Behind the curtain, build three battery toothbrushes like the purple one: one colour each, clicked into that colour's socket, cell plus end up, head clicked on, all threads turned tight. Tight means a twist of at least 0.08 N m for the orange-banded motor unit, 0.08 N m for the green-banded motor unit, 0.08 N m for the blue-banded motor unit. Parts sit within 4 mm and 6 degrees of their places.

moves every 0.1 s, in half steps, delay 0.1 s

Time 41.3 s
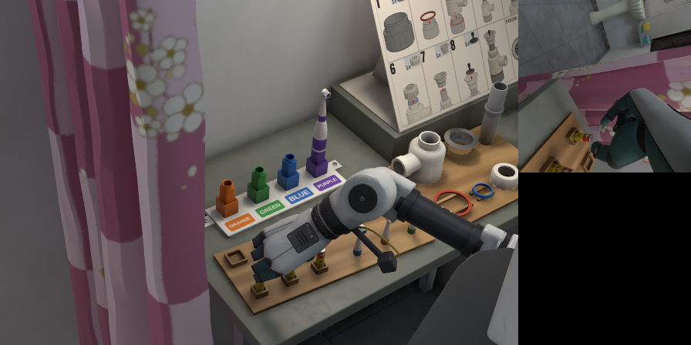C541 R510759486465584541424500435016t515525624i515568626m506544574r490540566l479539560e614728456

hold
R495510504
R489522509
R487528513
R487522513
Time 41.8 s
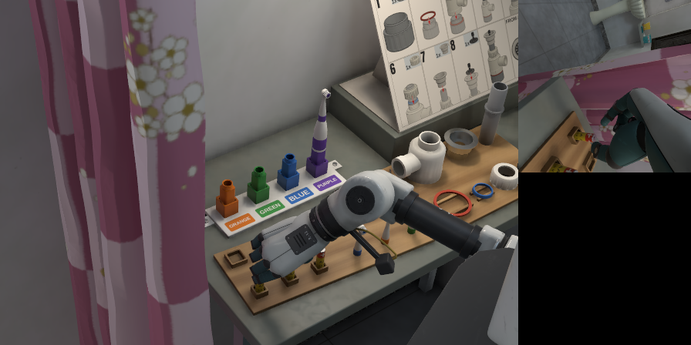C541 R509761487465584541424500435016t515525624i515568626m506544574r490540566l479539560e613728456

R490520510
R493516507
R495508504
hold
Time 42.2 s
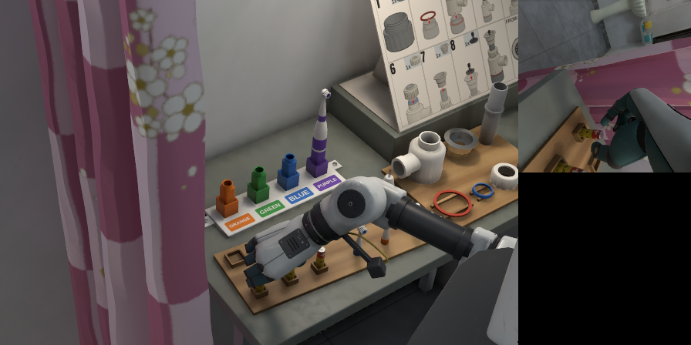C541 R507766490465584541424500435016t515525624i515568626m506544574r490540566l479539560e611727457

hold
R499498497
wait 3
R498498499
hold
hold
R498498499
hold
hold
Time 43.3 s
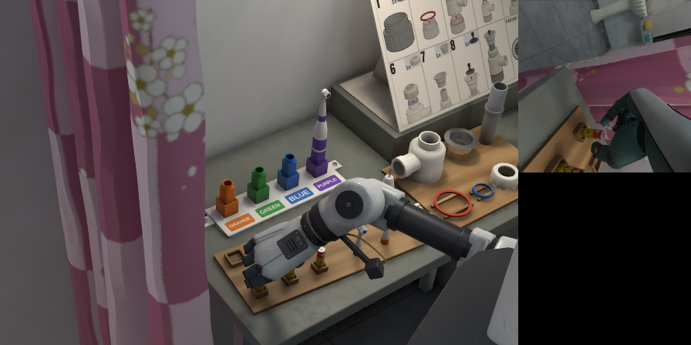C541 R506766490465584541424500435016t515525624i515568626m506544574r490540566l479539560e611727457

Rt500506500i500494500
hold
Rt500506500i500493500
Rt500505500i500493500
Rt500504500i501493500
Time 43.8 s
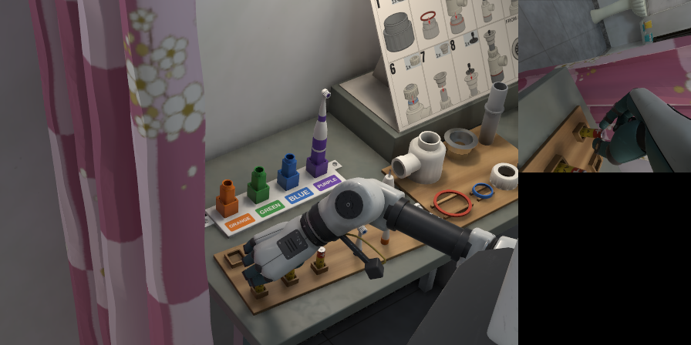C541 R506766490465584541424500435006t515532625i515561626m506544574r490540566l479539560e611727457

Rt500505500i501493500
Rt501504499i501495498
Rt501509497i501491496m500500497r500501498l500500498
Rt501513495i502488494r500500497l501500497
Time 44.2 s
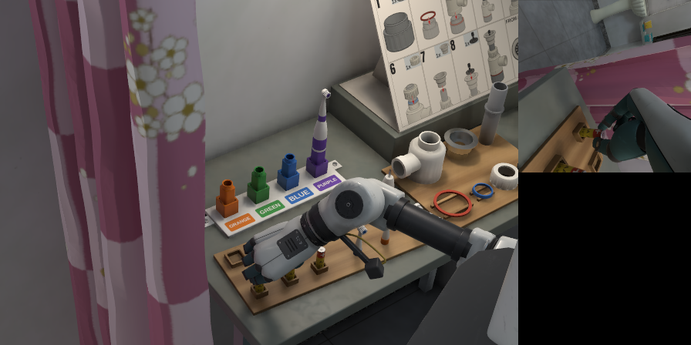C541 R506766490465584541424500435003t515533625i516558626m506544574r490540566l479539560e611727457

Ri502489496m500500497r500500497
R498490499t501512496m500500497r500500497l501501497
R498474499t502511497m500500497r500500497
R497456508i502488496m500500497r500500497l500500498
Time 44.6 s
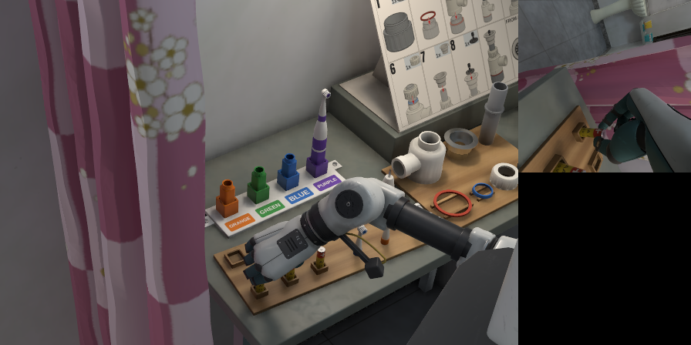C541 R506765490465584541424500435002t515534624i516558626m506544570r490540562l479540556e611727457

R494446520500498500500m500500497r500500497l500500498
R488442540499496502500
R480442559499494502500m500500497r500501497l500501498
R477448574
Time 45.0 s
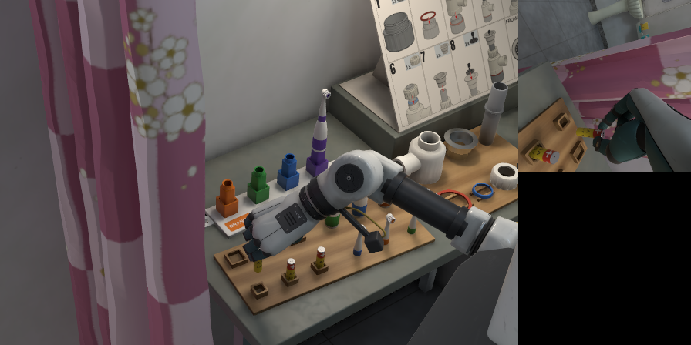C541 R505755496463584540425499434002t515533624i516557626m506544567r490540559l479540554e609726463

R473454579500496500500m500500497l500501498
R473460583503496499500r499501499
R472466585503496499500
R473472586502496501500
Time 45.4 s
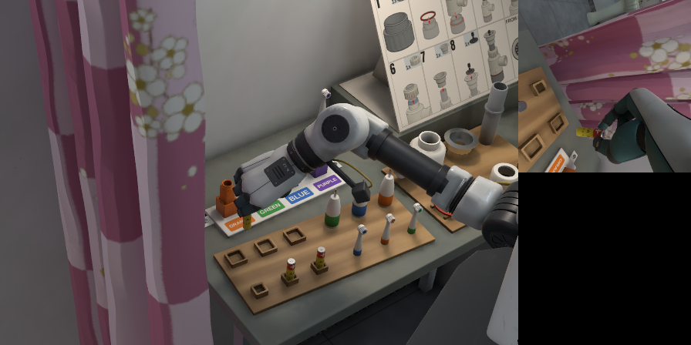C541 R500746512462584539427500431002t515533624i516557626m506544564r490541557l478541551e602720477

R474476589502496501500m500501499r500502499
R474486589502496501500
R473496586500496500500
R477510569500496500500
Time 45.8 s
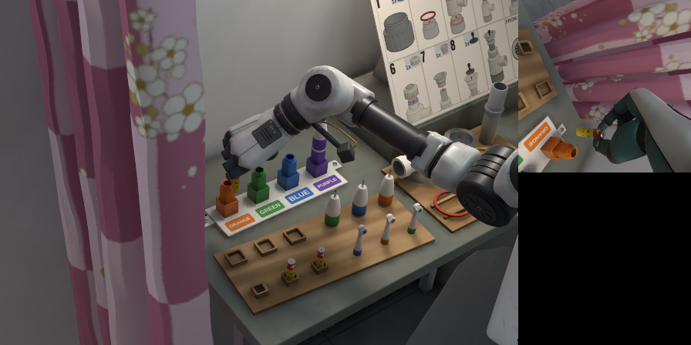C541 R494743531461584538429499429003t515533624i516557626m506545563r490543556l478541551e593712488

R485520543
R494520520502498501500
R499508504
hold
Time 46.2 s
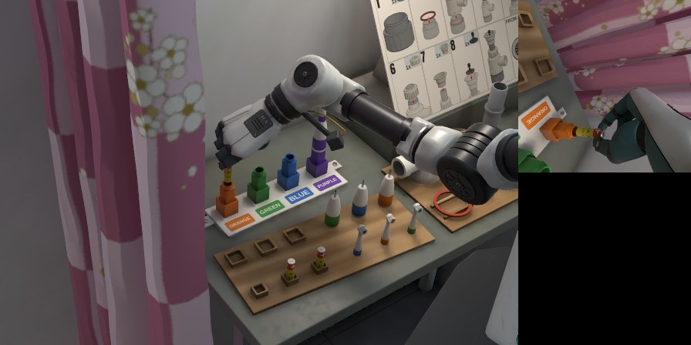C541 R492747540460584537431499428003t515533624i516557626m506545563r490543556l478541551e586705493

hold
hold
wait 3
R502504497
R502514497499500502500
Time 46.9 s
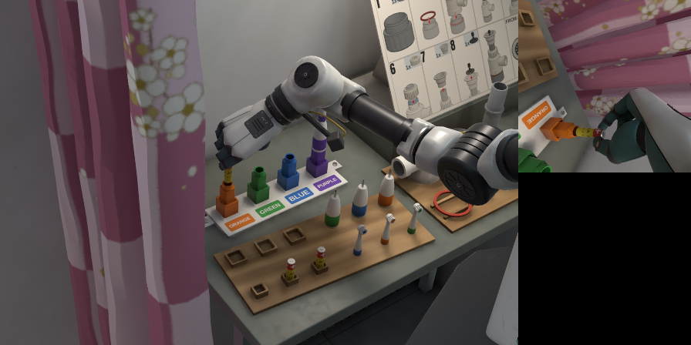C541 R492747540460583538431499428003t515533624i516557626m506545563r490543556l478541551e586705493

R502522497
R501524498
R501526498
R501524496
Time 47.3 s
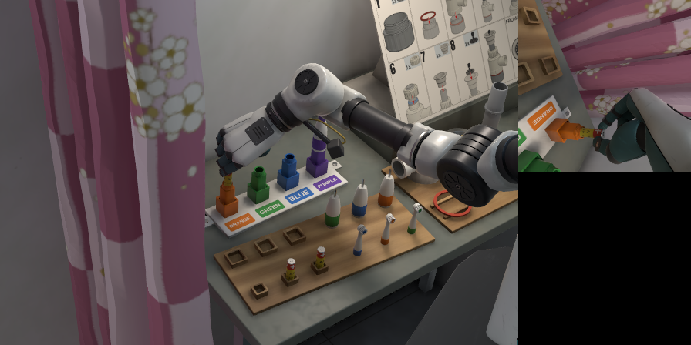C541 R492752540459583537431498428003t515533624i516557626m506545563r490543556l478541551e585706492

R501524496
R502522497
R501512498
hold
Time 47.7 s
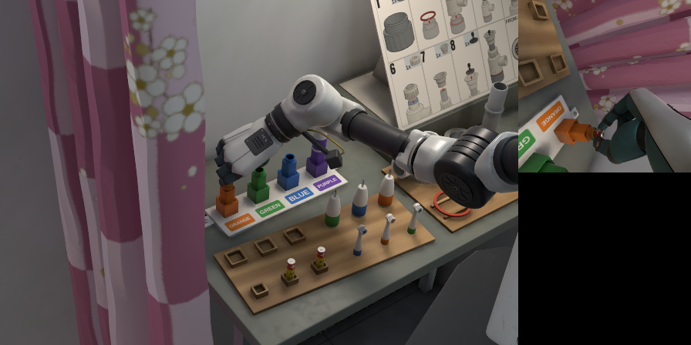C541 R492757540459583537431498428003t515534624i516557626m506545563r490543556l478541551e584706491

hold
Rt502509497i501492497
Rt500503499i500497499
Rt500499500i500501500
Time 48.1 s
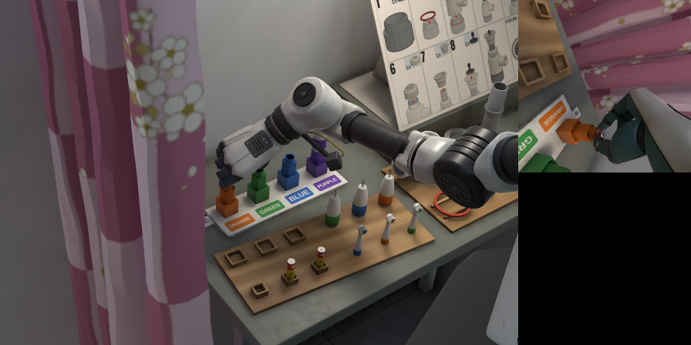C541 R492758540459583537431498428003t515534624i516558626m506545563r490543556l478541551e584706491

Rt500497500i500503500
Rt500495500i500505500
Rt500492500i499510500m500498503r500498504l500499502
Rt500495500m500499504r500499503l500498505
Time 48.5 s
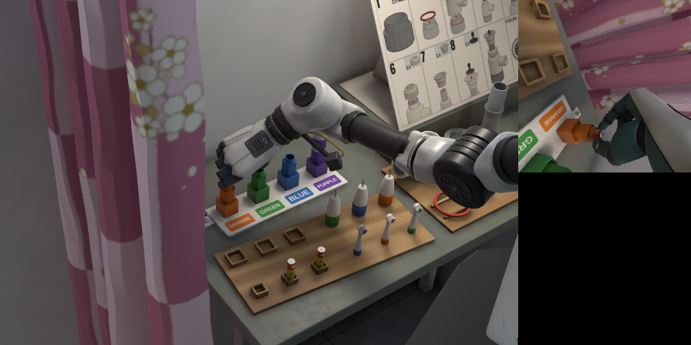C541 R492758540459583537431498428008t515530624i516561626m506545563r490543556l478541551e584706491

Ri499504500m500499507r500498507l500499504
Rm500500504r500499504
R501496496r500500504l501500502
R502494494m500500502r500500502
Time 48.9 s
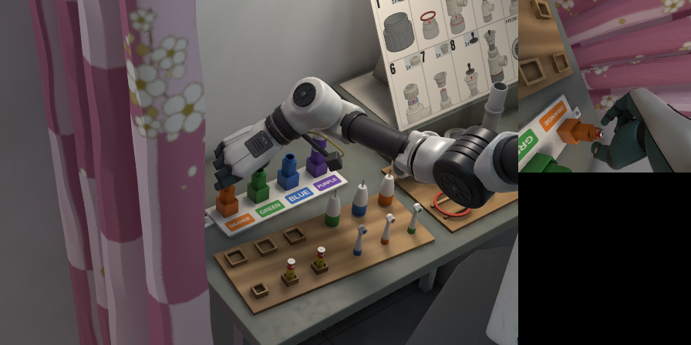C541 R492758540459583537431498428016t515525624i515569626m507544569r490541562l478540556e584706491

R510478490r500500502l500500502
R520462482m500500502r500500502l500500502
R535452463500502500500m500500502r500500502
R546456442500504500500m500500502r500499501
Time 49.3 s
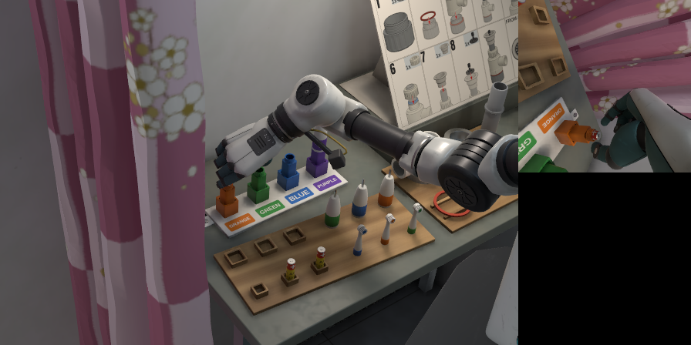C541 R494755538459583537431498428016t515525624i515569626m507543571r490541565l478540558e587708491

R557466423501506498500m500500502l501500501
R562476412499506497500m500500502
R562488404498504499500
R561496403498504499500
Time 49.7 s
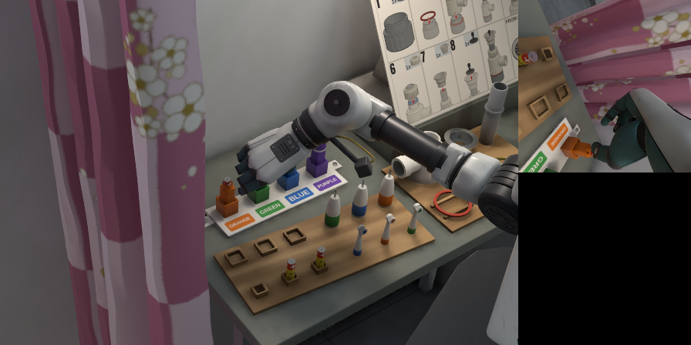C541 R504748524461584539428499430016t515525624i515568626m507543573r490540566l479540559e604716485

R559506405500504500500
R559512405501506498500
R554524409l500499500
R546532418498504499500
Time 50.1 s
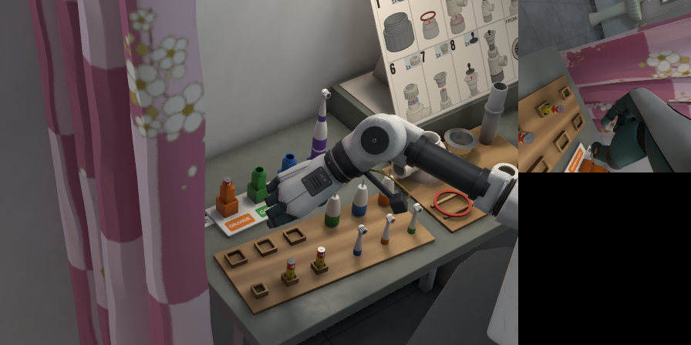C541 R517750505463584540426500433016t515525624i515568626m507543574r490540566l479540559e621720476

R529540443498504499500
R511538473
R500524493
hold
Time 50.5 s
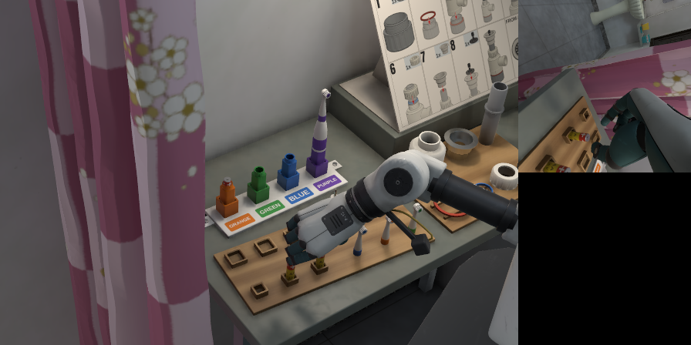C541 R523757493465584541424500435016t515525624i515568626m507543574r490540566l479539559e629723466

hold
R498498499
hold
hold
hold
